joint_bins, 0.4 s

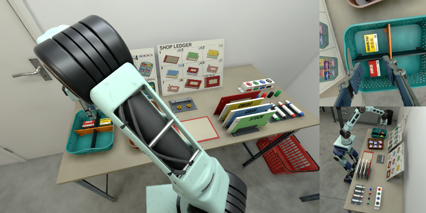R joints -57 40 -19 78 14 64 113, 438 416 111, 0 1 -100, -97 -23 -1, 49. Torso joints 332. Base. Camera -3 129 616, 66 -6 -75, -9 -100 0

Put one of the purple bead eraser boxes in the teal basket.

157 95 136 180 115 107 42 91 128 128 128 128
